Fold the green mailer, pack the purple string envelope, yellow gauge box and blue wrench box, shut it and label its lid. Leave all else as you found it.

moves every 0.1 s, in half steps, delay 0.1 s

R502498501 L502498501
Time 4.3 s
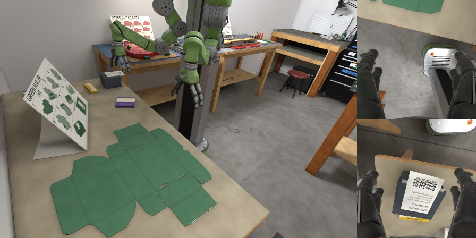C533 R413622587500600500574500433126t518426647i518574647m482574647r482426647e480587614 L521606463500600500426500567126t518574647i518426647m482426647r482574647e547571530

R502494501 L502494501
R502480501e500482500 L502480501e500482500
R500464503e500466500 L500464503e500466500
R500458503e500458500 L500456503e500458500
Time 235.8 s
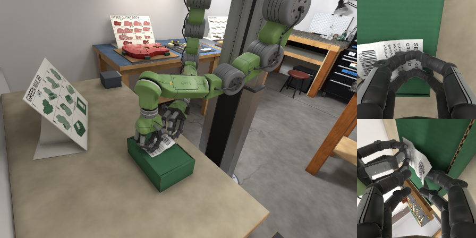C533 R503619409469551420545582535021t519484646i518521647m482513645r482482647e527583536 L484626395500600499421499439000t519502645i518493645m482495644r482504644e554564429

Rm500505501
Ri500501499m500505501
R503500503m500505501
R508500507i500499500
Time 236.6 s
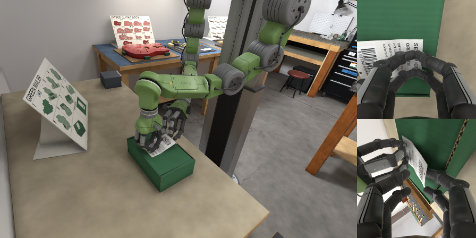C533 R504619411469551420545582535023t519483646i518521647m482520647r482482647e527583538 L484626395500600499421499439000t519502644i518493645m482495644r482504644e554564429

R518498516
R521498521
R528496526i500499498
R530496526i500499498
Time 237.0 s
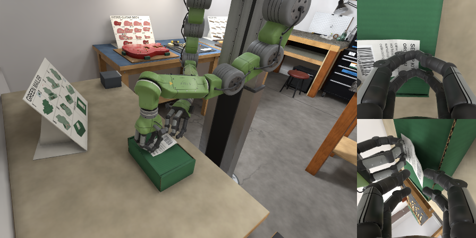C533 R508619414469551420545582535021t519483646i518519647m482518646r482482647e526582541 L484626395500600499421499439000t519501645i518493645m482495645r482504644e554564429

R526496522
R513498509i500499500
Ri500499501
hold
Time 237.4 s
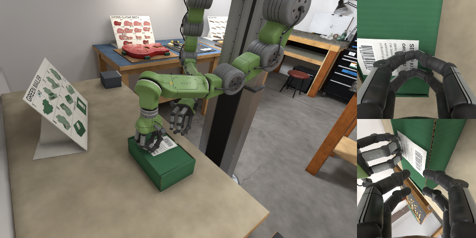C533 R512619417469551420545582535020t519483646i518519646m482518646r482482647e524581543 L484626395500600499421499439000t519502645i518493645m482495645r482504644e554564429

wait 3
R500502497
hold
hold
R497496503500502500500
R486478525500510500500
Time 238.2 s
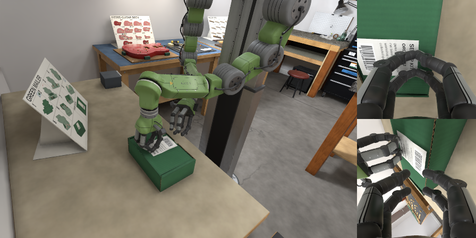C533 R512619416469551420545582535019t519483646i518518647m482518646r482482647e524581543 L484626395500600499421499439000t519502645i518493645m482495645r482504644e554564429

R477458549500518500500
R471446562500522500500
R468444562500522500500 L506516502
R468446562500524500500 L506502502
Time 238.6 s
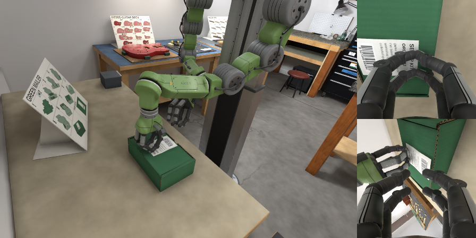C533 R507611425461551424549582530019t519483646i518518647m482518646r482482647e523579549 L484626395500600499421499439000t519502645i518493645m482495645r482504644e554564429

R472448557500522500500 L512490508
R482466537500514500500 L541486530
L566490552t499471479
L557504544
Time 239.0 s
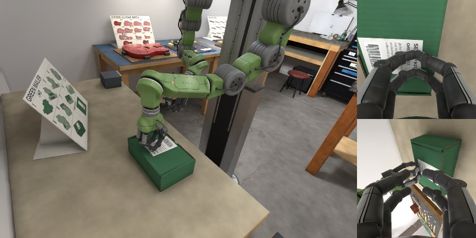C533 R501602436452552429553581524019t519483646i518518647m482518646r482482647e520575557 L487624398500600500421500439000t519502645i518493645m482495645r482504644e558565431

L528512519
L509516505
L503514503
L505496504
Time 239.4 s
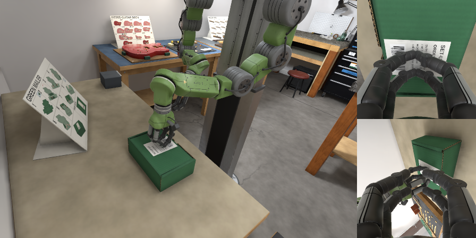C533 R502601437451552430553582523019t519483646i518518647m482518646r482482647e520575557 L495626404500600500421499439000t518502645i518493645m482495645r482504644e566568435

L511482509
L529480522
R503498503 L547490538
L539504531
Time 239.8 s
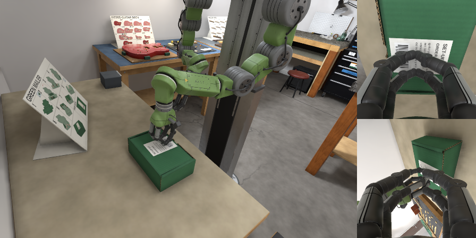C533 R501602437451552430553582523019t519483646i518518647m482518646r482482647e520575557 L499624407500600500421500439000t518502645i518493645m482495645r482504644e572569438

L518510513
L506512502
L502514501
L502514501t500476484i500537474m500534476r500467476
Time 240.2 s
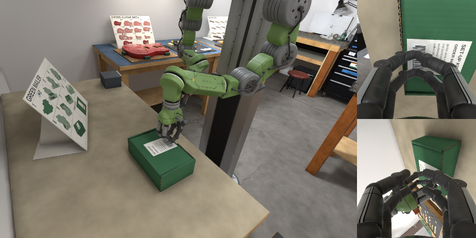C533 R501601437451552430553582523019t519483646i518518647m482518646r482482647e520575557 L503625410500600500421500439000t518502645i518493645m482495645r482504644e574570439

L503508503t500482489i500530482m500527483r500475484
L506484502t500481488i500531481m500528482r500473483
L506462502t500471479i500543467m500540468r500461469
L502464501i500543466
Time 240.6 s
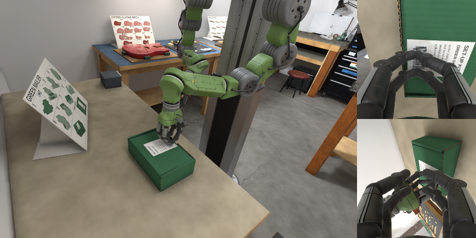C533 R501602437451552430553582523019t519483646i518518647m482518646r482482647e520575557 L503624410500600500421500439000t518502645i518493646m482495645r482504644e574569439

Lm500540468
Lt500470479i500544466m500541468r500460469
hold
hold
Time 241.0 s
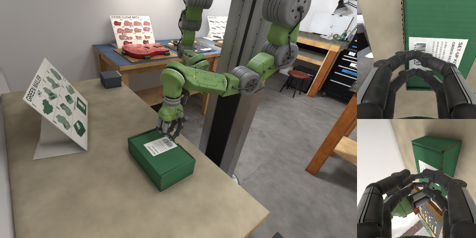C533 R501602437451552430553582523019t519483646i518518647m482518646r482482647e520575557 L503621410500600500421500439000t519502645i518493646m482495645r482504644e574568439

hold
R504498501 Lt500476484i500537474m500534476r500467476
R505498504 Lt500482489i500529482m500526483r500475484
R503498503 Lt500489493i500520489m500517490r500483490
Lt500496497i500510495m500508496r500493496
Lt500501499i500502499m500499500r500501500
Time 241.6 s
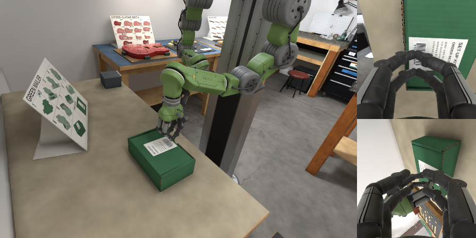C533 R502601437451552430553582523019t519483646i518518647m482518646r482482647e520575557 L503621410500600500421500439000t519504645i518493646m482495645r482505645e574568439

Lr500501500
L506492490t500502500i500499500m500498500r500502500
L516478472t500509501i500492501m500492501r500509501
L525468458t500518501i500484501m500484501r500517501
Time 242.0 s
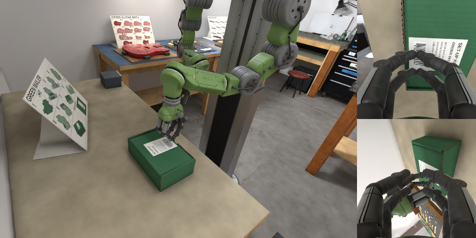C533 R501601437451552430553582523019t519483646i518518647m482518646r482482647e520575557 L504620408500600500421500439000t519507645i518492646m482492645r482508645e574568439

L528466453t500518500i500483501m500483501r500517501
L528468453t500511500r500511501
L526466454t500503500i500495500m500495500
L525466456i500499500m500499500r500501500
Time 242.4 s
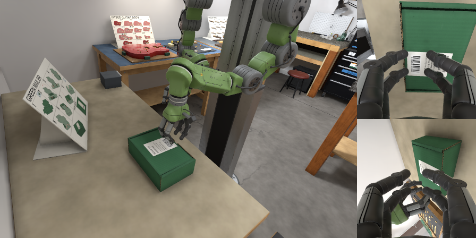C533 R502601437451552430553582523019t519483646i518518647m482518646r482482647e520575557 L509613399500600500421500439034t519525646i518475647m482475647r482525647e575565436

L526466454t500499500i500501500m500501500r500499500
L526466454
L526466454t500499500
L522474466
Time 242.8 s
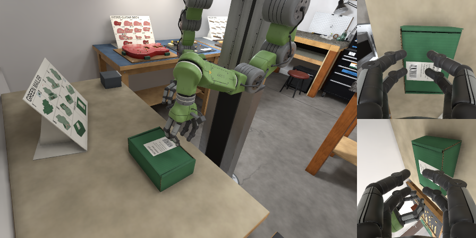C533 R501601437451552430553582523019t519483646i518518647m482518646r482482647e520575557 L514606389500600500421500439033t519525646i518476647m482476647r482524647e574562433

L512486484m500501500
Lt500499501i500501500r500499500
L502498501
Lt500499500
